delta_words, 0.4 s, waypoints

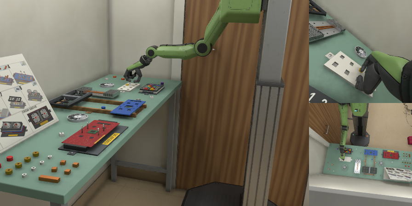R -117 424 1856, -6 100 7, -96 -7 27, 6, tips 18 32 107, 18 62 108, 7 44 74, -10 40 66. Base. Camera 454, 1 28 96, 100 -3 0

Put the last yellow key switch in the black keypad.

R left 32 down 6 away 18 tipaway 1 tipleft 1 close 1t500500499i500500500m500500500r500500500 B500500500
